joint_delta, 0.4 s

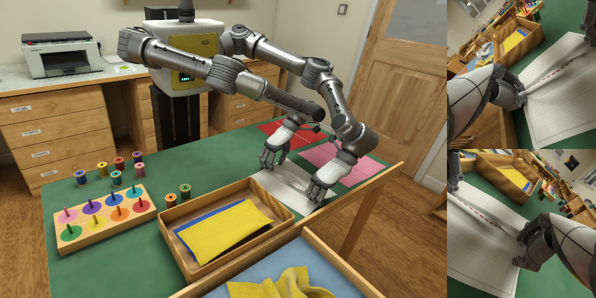R joints 94 -6 -103 48 -85 100 -21, 536 127 776, 0 0 -100, 1 -100 0, 40, tips 14 21 134, 25 74 135, 6 81 135, -11 84 133. L joints 73 36 -74 60 118 -59 -65, 743 125 776, 1 0 -100, 0 100 0, 0, tips 19 -50 132, 24 -66 133, 8 -56 136, -11 -59 131. Torso joints 645. Base. Camera 1087 -485 1360, -70 47 -55, 54 84 4

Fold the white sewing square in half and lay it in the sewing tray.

R497499499497500499498519t500495500i498516500m500510500r500501499 L498497500495501498498500t505466480i499511496m497517492r500500500 B500500500
